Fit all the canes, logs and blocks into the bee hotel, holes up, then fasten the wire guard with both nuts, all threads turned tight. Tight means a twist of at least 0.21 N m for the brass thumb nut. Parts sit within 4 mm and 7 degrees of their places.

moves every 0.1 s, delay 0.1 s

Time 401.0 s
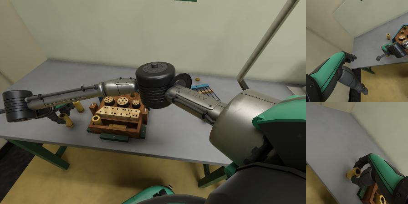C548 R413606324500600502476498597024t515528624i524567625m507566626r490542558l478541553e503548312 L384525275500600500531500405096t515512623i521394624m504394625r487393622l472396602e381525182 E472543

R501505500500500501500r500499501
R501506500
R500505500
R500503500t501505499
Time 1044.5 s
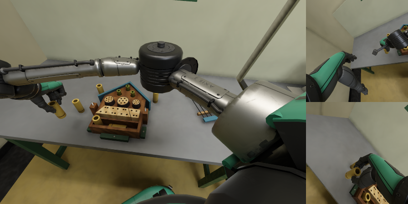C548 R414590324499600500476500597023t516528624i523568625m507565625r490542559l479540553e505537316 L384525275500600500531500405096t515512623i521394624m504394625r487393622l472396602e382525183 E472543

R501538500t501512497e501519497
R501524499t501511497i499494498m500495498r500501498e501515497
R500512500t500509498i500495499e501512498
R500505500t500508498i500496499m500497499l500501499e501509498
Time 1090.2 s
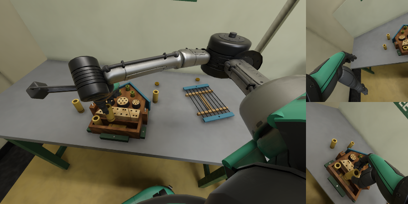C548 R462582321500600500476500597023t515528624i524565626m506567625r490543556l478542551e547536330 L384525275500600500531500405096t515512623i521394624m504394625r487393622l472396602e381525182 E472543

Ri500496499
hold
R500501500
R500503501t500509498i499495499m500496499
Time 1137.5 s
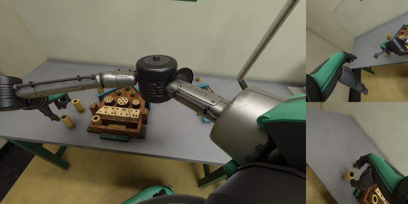C548 R412597324500600500476500597043t515518624i524576625m506576625r490540566l479539560e503544313 L384525275500600500531500405096t515512623i521394624m504394625r487393622l472396602e381525182 E472543

R501512500499500500500t500506500i500497500m500498500r500500498l500500499
R501516500t500503500i500496500m500496500r500501500l501500500
R500516500t500503500i500498500m500498500r500500499l500500499
R500514500t499500500i500499500m500499500r500500501l500500501
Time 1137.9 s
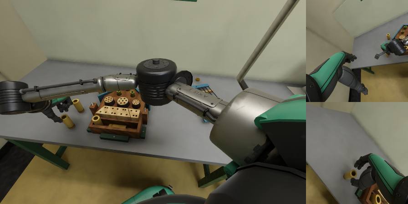C548 R413602324500600499476501597036t515522624i524573625m506573625r490540565l479539559e504546313 L384525275500600500531500405096t515512623i521394624m504394625r487393622l472396602e381525182 E472543

R500510500
Rt500506499i500497499m500497499r500500499l500500499
Rt500499500i500501500m501500500r500500501l501500500
Rt501505500i500498500m500498500r500500499l501500499
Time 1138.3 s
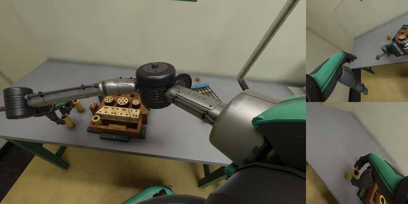C548 R413606324500600499476501597032t515525624i524571625m506572625r490540565l478539559e503548312 L384525275500600500531500405096t515512623i521394624m504394625r487393622l472396602e381525182 E472543

Rt500499501i500500501m500499501r500500501l500500501
Rt500503500i500496500m500496500
Rt500503500i500496500m500496500
Rt500503500i500495500m500495500
Rt500502500i500499500m500499500l501500499
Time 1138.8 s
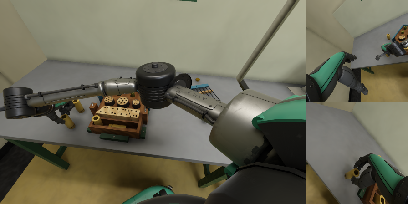C548 R413605324500600499476501597026t515527624i524568625m506568625r490540566l478539560e503548312 L384525275500600500531500405096t515512623i521394624m504394625r487393622l472396602e381525182 E472543

Rt500507498i500498499m500498499r500500498l501500498
Rt501513497i499496499m500496498r500500497l501500497
Rt501513497i499495499m500495498r500500497
Rt501512497i499493499m500493498r500500497l501500497
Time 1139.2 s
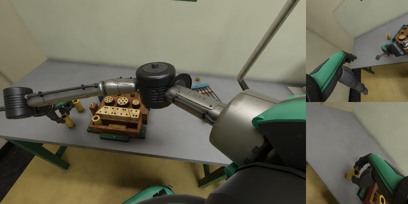C548 R413605325500600499476501597023t515529624i524568625m506568625r490540564l479539558e503548312 L384525275500600500531500405096t515512623i521394624m504394625r487393622l472396602e381525182 E472543

Ri499492498r500500497
Rr500500497l500500498
Ri499493498r500500497l500500498
hold
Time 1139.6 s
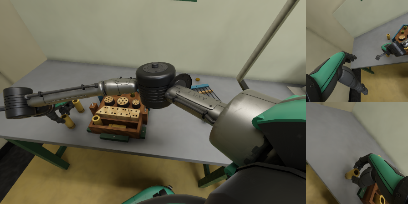C548 R413605325500600499476501597023t515529624i523567625m506567625r490540561l479539555e503548312 L384525275500600500531500405096t515512623i521394624m504394625r487393622l472396602e381525182 E472543

Rt501511497i499494499r500501497l500501498
hold
Rl500501498
Rt501510497m500494498r499501499
R500497499i500495499l500501499
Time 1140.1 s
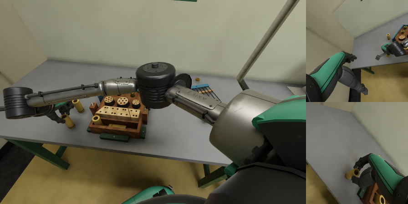C548 R413605325500600499476501597023t515529624i523567625m506567625r490541557l479540552e503548312 L384525275500600500531500405096t515512623i521394624m504394625r487393622l472396602e381525182 E472543

R500491499t501509498m500495499r500501499
R500478500r500501499l500501499
R501463500
R503450500i499496499r500501499e503476507
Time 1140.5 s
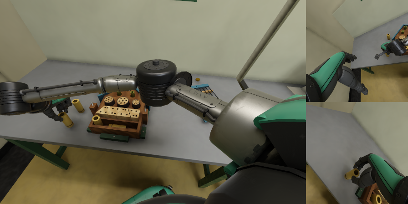C548 R413600324500600499476501597023t515529624i524567625m507567625r490542556l478541551e504546313 L384525275500600500531500405096t515512623i521394624m504394625r487393622l472396602e381525182 E472543

R507440500t500508498m500496498e505465509
R521446498t500507498i499497499e518464516
R542463496e535476524
R560482496500500500500e550491528
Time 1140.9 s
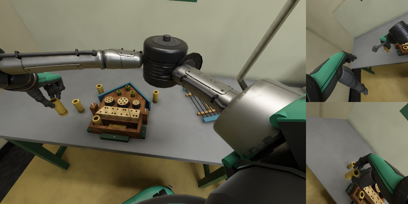C547 R418578324500600500476500597023t515528624i524567625m507567625r490543556l478542551e507534317 L384525275500600500531500405096t515512623i521394624m504394625r487393622l472396602e381525182 E472543

R567493496t501510498i499496499e557499526
R568499496t501512497i499495498m499495498
R567503495i499494498m499494498
R559507496
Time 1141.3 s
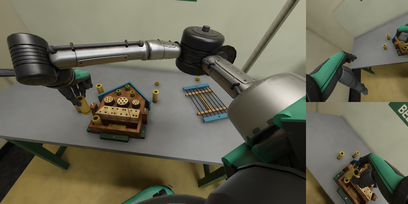C548 R445575322499600500476500597023t515529624i523567625m506567625r490543556l478542551e528532327 L384525275500600500531500405096t515512623i521394624m504394625r487393622l472396602e381525182 E472543

R547514496t501512497
R531517498t501513497
R516515499e515503500
R505510500
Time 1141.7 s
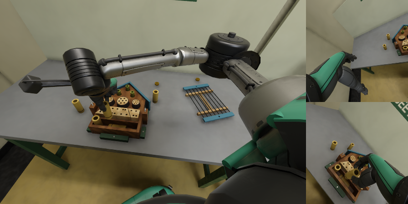C548 R462580321499600500476500597023t515529624i523567625m506567625r490543556l478542551e546536330 L384525275500600500531500405096t515512623i521394624m504394625r487393622l472396602e381525182 E472543

R501505500t501512497
R501504499
Rt500511497
Rt500510497i500495499m500495498
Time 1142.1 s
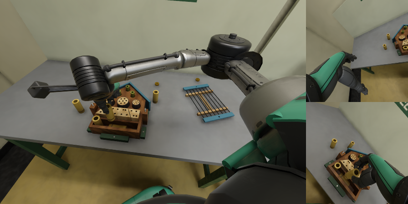C547 R462583321500600499476500597023t515529624i523567625m506567625r490543556l478542551e548536330 L384525275500600500531500405096t515512623i521394624m504394625r487393622l472396602e381525182 E472543

R500500500
hold
hold
R500502500
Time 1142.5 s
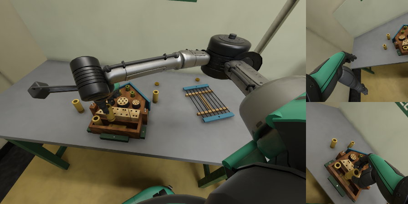C548 R462583321500600499476501597023t515529624i524566625m506567625r490543556l478542551e548536330 L384525275500600500531500405096t515512623i521394624m504394625r487393622l472396602e381525182 E472543

R500504500t501511497i499495499
R500508500
R500511500
R498512500
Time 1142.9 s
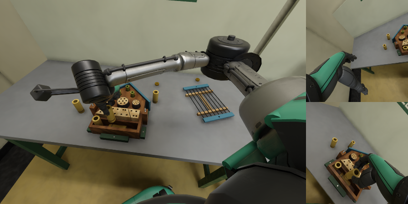C548 R462585321500600499476501597023t515529624i524567625m506567625r490543556l478542551e548537330 L384525275500600500531500405096t515512623i521394624m504394625r487393622l472396602e381525182 E472543

R496511500
R497508500
R498504500
R499501500
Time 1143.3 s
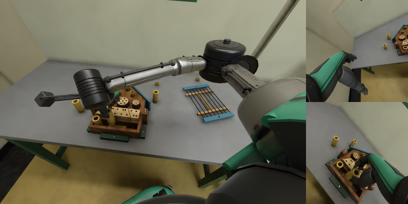C548 R461589321500600499476501597023t515529624i524567625m506567625r490543556l478542551e547539330 L384525275500600500531500405096t515512623i521394624m504394625r487393622l472396602e381525182 E472543

hold
R500500500
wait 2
R501501499500500501500
R501503499500500502500
R501506499
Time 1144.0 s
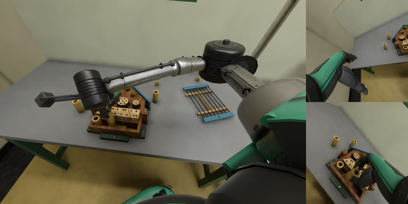C548 R461590321499600499476501597023t515529624i524567625m506567625r490543556l478542551e547540330 L384525275500600500531500405096t515512623i521394624m504394625r487393622l472396602e381525182 E472543

R501508500
R500508500
R500507500
R500504500
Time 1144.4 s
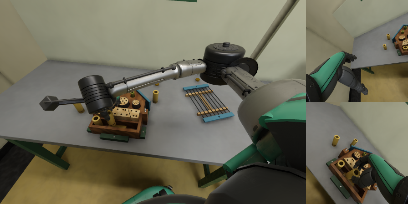C548 R461593321498600499476500597023t515529624i524567625m506567625r490543556l478542551e547541330 L384525275500600500531500405096t515512623i521394624m504394625r487393622l472396602e381525182 E472543

hold
hold
hold
R500504500501500501500
R500509500
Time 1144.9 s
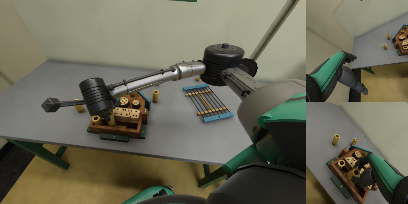C548 R461594321498600499476500597023t515529624i524567625m506567625r490543556l478542551e548542329 L384525275500600500531500405096t515512623i521394624m504394625r487393622l472396602e381525182 E472543

R501514499
R501515500e500504500
R501512500e500502500
R500506500i498494499m501494499
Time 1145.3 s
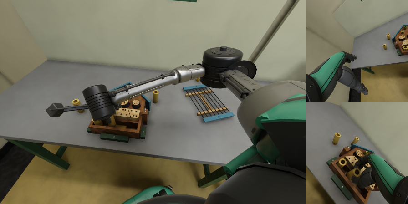C548 R461598321497600500476499597022t515529624i524566625m506567625r490543556l478542551e548544329 L384525275500600500531500405096t515512623i521394624m504394625r487393622l472396602e381525182 E472543

hold
hold
hold
R500495500t500510497i499496498m500494498
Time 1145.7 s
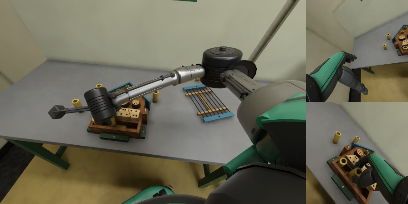C548 R461599321497600500476499597022t515529624i523566625m506567625r490543556l478542551e548544329 L384525275500600500531500405096t515512623i521394624m504394625r487393622l472396602e381525182 E472543

R500489500t500509498i500496499m500495498
R500481500t500508498
R500477499t500510497m500494498
R500480500
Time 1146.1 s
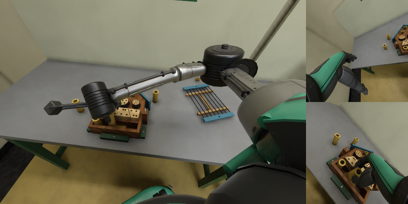C548 R461594321497600500476499597023t515529624i524566625m506567625r490543556l478542551e548542329 L384525275500600500531500405096t515512623i521394624m504394625r487393622l472396602e381525182 E472543

R500488500i499496499
R500494500
R500497500
R500498500
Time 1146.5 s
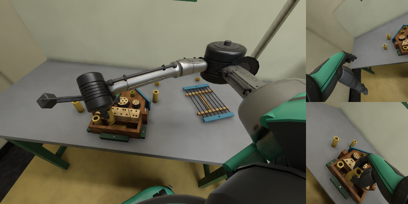C548 R461590321497600500476499597023t515529624i524566625m506567625r490543556l478542551e548540330 L384525275500600500531500405096t515512623i521394624m504394625r487393622l472396602e381525182 E472543

hold
hold
hold
R500492500
R499484501e499490501
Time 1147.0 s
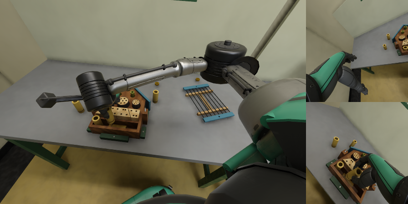C548 R461589321497600500476499597023t515529624i524566625m506567625r490543556l478542551e548540330 L384525275500600500531500405096t515512623i521394624m504394625r487393622l472396602e381525182 E472543

R492472505e493484501
R482466510
R466472519
R452485525
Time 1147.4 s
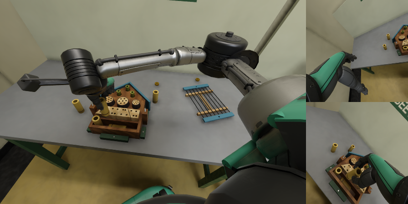C548 R456578324497600500476499597023t515529624i524566625m506567625r490543556l478542551e545535330 L384525275500600500531500405096t515512623i521394624m504394625r487393622l472396602e381525182 E472543

R442495522
R439498513501500501500t501511498i499495499e446495487
R438500498e444495482
R440503486502500501500e443498476
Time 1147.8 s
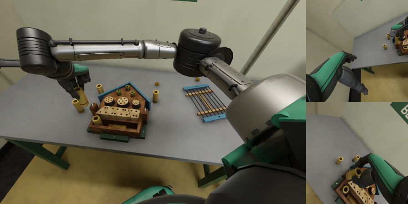C548 R433576331498600500476499597023t515529624i524566625m506567625r490543556l478542551e527533327 L384525275500600500531500405096t515512623i521394624m504394625r487393622l472396602e381525182 E472543

R447517481e450507474
R458531483t501508498i499497499m500496499e461513476
R476547489501500501500t501506498e478521484
R491554496t501505499i499498499m500497499l500500501e492525491
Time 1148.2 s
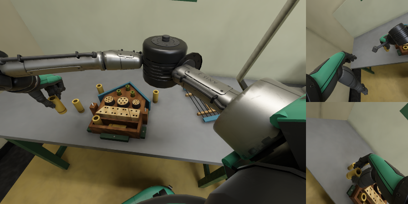C548 R413584325498600501476498597023t515529624i523566625m506568625r490543556l478542551e507534317 L384525275500600500531500405096t515512623i521394624m504394625r487393622l472396602e381525183 E472543

R499551500r500500501e499527495
R501541500t500507498m500496498e501528495
R501527499t500509497i500496499m500495498e501522496
R500514500
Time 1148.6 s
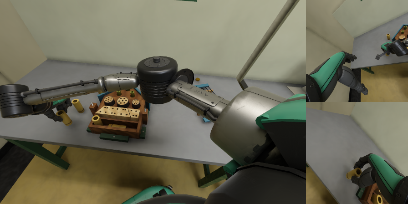C548 R412603324497600502476498597023t516528624i523566625m506567625r490542557l478542551e504545314 L384525275500600500531500405096t515512623i521394624m504394625r487393622l472396602e381525182 E472543

R500506500t500511497i499495499m500494498r499501499
R501504500t501512497i499494499m500493498l501500499
Rt501513497
hold
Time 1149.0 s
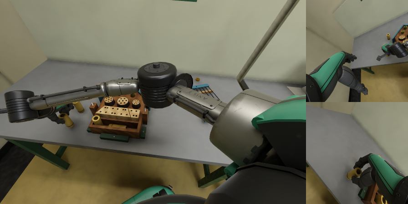C548 R412606324497600502476498597023t515529624i523566625m507567625r490543556l478542551e504548313 L384525275500600500531500405096t515512623i521394624m504394625r487393622l472396602e381525182 E472543

Rt501512497
Rt501511497i499495498
Rt500510498i499496499m500494498
Rt500509498
R500500500m500495498
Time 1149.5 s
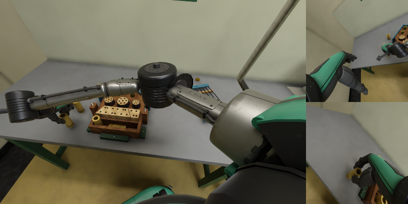C548 R412606324497600502476498597023t515529624i523566625m507567625r489543556l478542551e505548313 L384525275500600500531500405096t515512623i521394624m504394625r487393622l472396602e381525182 E472543

R500503499
R500505499t500508498i500497499
R500506500
R500505500m500496499
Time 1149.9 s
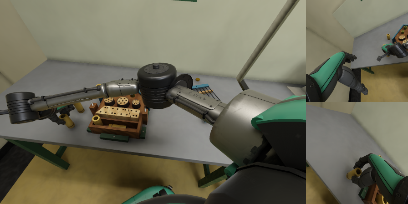C548 R412607324497600502476498597023t515529624i523566625m507567625r489543556l478542551e504549313 L384525275500600500531500405096t515512623i521394624m504394625r487393622l472396602e381525182 E472543

R500504500
hold
hold
hold
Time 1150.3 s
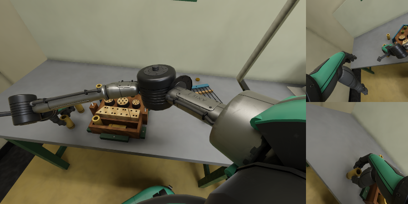C548 R412609324497600502476497597023t515529624i524566625m507568625r489543556l478542551e504550313 L384525275500600500531500405096t515512623i521394624m504394625r487393622l472396602e381525182 E472543

Rt500504499i500498500m500497499
Rt501500500i500499500m500499500
Rt500499500i500501500m500501500
Rt500499500i500502500m500502500
Rt500498500i500503500m500503500
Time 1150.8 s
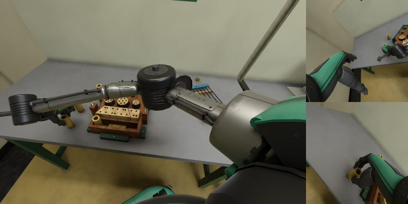C548 R412608324497600502476497597026t516527624i524567625m507568625r489543556l478542551e504550313 L384525275500600500531500405096t515512623i521394624m504394625r487393622l472396602e381525182 E472543

Rt500497500i500503500m500503500
Rt500491500i500508500m500508500r500498503l500499503
Rt500488500i500511500m500510500r500499503
Rr500498507l501498506
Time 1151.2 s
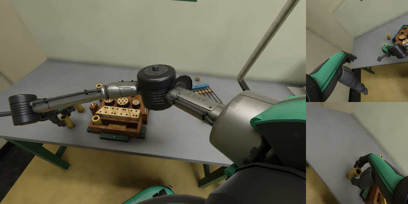C548 R412609324497600502476498597038t515521624i524573625m507575625r490542557l478541552e504550313 L384525275500600500531500405096t515512623i521394624m504394625r487393622l472396602e381525182 E472543

Rr500500504l500499504
Rm500501500r500500502l500500503
Rr500500502l500500502
hold
Rr500500502
Rr500500502l501500501
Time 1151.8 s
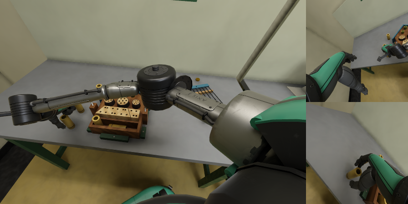C548 R412609324497600502476498597052t515514624i524580625m507581625r490541564l478539558e504550313 L384525275500600500531500405096t515512623i521394624m504394625r487393622l472396602e381525182 E472543

Rl501500501
hold
R500496500r500499501
R500489499
R501476499
R501463499
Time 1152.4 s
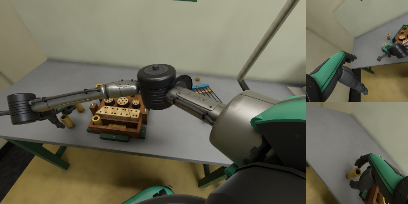C548 R412607324497600502476498597052t515514624i524580625m507581625r490540566l479539559e504549313 L384525275500600500531500405096t515512623i521394624m504394625r487393622l472396602e381525182 E472543

R501456500499500499500e500479505
R500458499498500498500e498477503
R500467500498500498500e496482501
R500478499499500498500
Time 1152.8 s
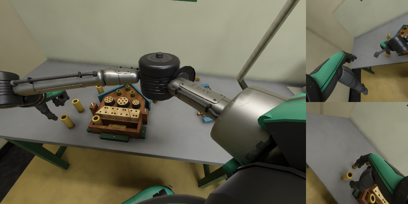C548 R413591324498600501476499597052t515514624i524580625m507581625r490540566l479539559e504541315 L384525275500600500531500405096t515512623i521394624m504394625r487393622l472396602e381525182 E472543

R500488500
R500495500
hold
hold
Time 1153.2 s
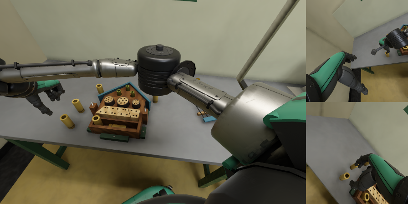C548 R413585324500600500476500597052t515514624i524580625m507581625r490540566l479539559e504538315 L384525275500600500531500405096t515512623i521394624m504394625r487393622l472396602e381525182 E472543

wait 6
B500503497
B500507491
B500514483
B500520476
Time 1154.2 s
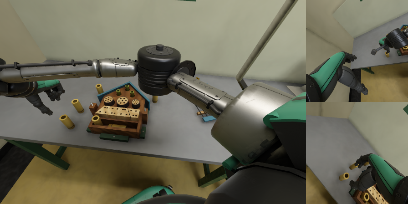C548 R413585324499600500476500597052t515514624i524580625m507581625r490540566l479539559e503538314 L384525275500600500531500405096t515512623i521394624m504394625r487393622l472396602e381525182 E472543

B501526469
B501531463
B501536456
B501540450
